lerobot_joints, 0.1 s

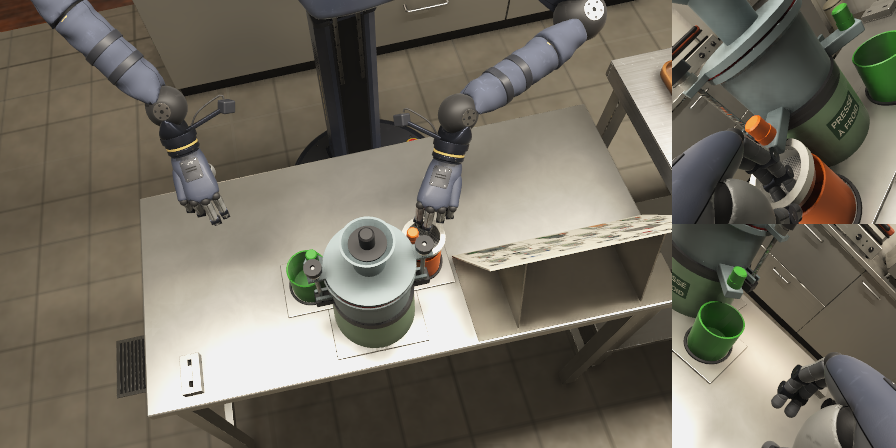R joints 13 107 -56 130 21 -26 80, 362 -412 185, 0 0 -100, 100 1 0, 30, tips 15 25 124, 24 69 125, 6 69 125, -10 41 66, -21 39 60. L joints 53 27 -83 102 23 -51 47, 511 -28 125, 12 -9 -99, -77 61 -15, 6, tips 15 -37 124, 24 -59 125, 6 -57 126, -10 -42 56, -22 -42 51. Torso joints 773. Base. Camera 1023 -286 1178, -47 7 -88, 32 94 -9
{"right_j1.pos": 13.3, "right_j2.pos": 106.6, "right_j3.pos": -55.7, "right_j4.pos": 130.1, "right_j5.pos": 21.5, "right_j6.pos": -25.9, "right_j7.pos": 79.5, "right_grip.pos": 31, "right_thumb_x.pos": 15.3, "right_thumb_y.pos": 24.6, "right_thumb_z.pos": 124.2, "right_index_x.pos": 24.0, "right_index_y.pos": 69.3, "right_index_z.pos": 125.1, "right_middle_x.pos": 5.8, "right_middle_y.pos": 69.3, "right_middle_z.pos": 125.0, "right_ring_x.pos": -9.9, "right_ring_y.pos": 40.7, "right_ring_z.pos": 65.8, "right_little_x.pos": -21.5, "right_little_y.pos": 38.8, "right_little_z.pos": 59.6, "left_j1.pos": 52.5, "left_j2.pos": 27.1, "left_j3.pos": -82.6, "left_j4.pos": 101.8, "left_j5.pos": 23.3, "left_j6.pos": -51.3, "left_j7.pos": 47.4, "left_grip.pos": 6, "left_thumb_x.pos": 15.4, "left_thumb_y.pos": -37.1, "left_thumb_z.pos": 124.2, "left_index_x.pos": 23.5, "left_index_y.pos": -58.9, "left_index_z.pos": 125.0, "left_middle_x.pos": 6.0, "left_middle_y.pos": -56.5, "left_middle_z.pos": 125.5, "left_ring_x.pos": -10.4, "left_ring_y.pos": -42.2, "left_ring_z.pos": 56.0, "left_little_x.pos": -21.8, "left_little_y.pos": -41.6, "left_little_z.pos": 51.3, "t1.pos": 772.9, "forward.pos": 0.0, "left.pos": 0.0, "turn_left.pos": 0.0}

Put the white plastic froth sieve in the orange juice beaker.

{"right_j1.pos": 14.9, "right_j2.pos": 105.7, "right_j3.pos": -60.1, "right_j4.pos": 128.9, "right_j5.pos": 16.4, "right_j6.pos": -24.9, "right_j7.pos": 82.4, "right_grip.pos": 31, "right_thumb_x.pos": 15.4, "right_thumb_y.pos": 24.9, "right_thumb_z.pos": 124.2, "right_index_x.pos": 23.9, "right_index_y.pos": 69.3, "right_index_z.pos": 125.1, "right_middle_x.pos": 5.8, "right_middle_y.pos": 69.0, "right_middle_z.pos": 124.9, "right_ring_x.pos": -10.0, "right_ring_y.pos": 40.9, "right_ring_z.pos": 65.7, "right_little_x.pos": -21.3, "right_little_y.pos": 38.9, "right_little_z.pos": 59.7, "left_j1.pos": 52.5, "left_j2.pos": 27.1, "left_j3.pos": -82.6, "left_j4.pos": 101.8, "left_j5.pos": 23.2, "left_j6.pos": -51.4, "left_j7.pos": 47.4, "left_grip.pos": 0, "left_thumb_x.pos": 16.9, "left_thumb_y.pos": -53.4, "left_thumb_z.pos": 118.4, "left_index_x.pos": 22.4, "left_index_y.pos": -51.8, "left_index_z.pos": 122.4, "left_middle_x.pos": 5.3, "left_middle_y.pos": -48.2, "left_middle_z.pos": 121.5, "left_ring_x.pos": -10.6, "left_ring_y.pos": -42.4, "left_ring_z.pos": 55.7, "left_little_x.pos": -21.1, "left_little_y.pos": -40.7, "left_little_z.pos": 52.1, "t1.pos": 773.0, "forward.pos": -0.1, "left.pos": -0.1, "turn_left.pos": 0.0}
